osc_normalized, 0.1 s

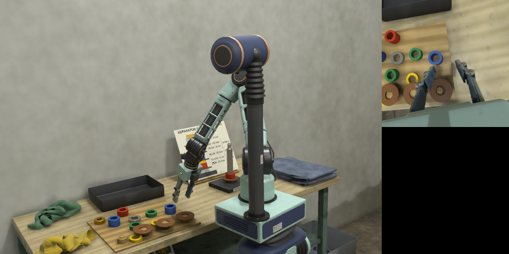R 438 45 959, 43 -1 -90, -2 -100 0, 62. Base. Camera -942 1148 1674, 74 -63 -22, -66 -75 -5

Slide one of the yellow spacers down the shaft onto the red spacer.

[-0.016, 0.145, -0.014, -0.003, -0.001, 0.029, 0.10, 0.000, 0.000, 0.000]
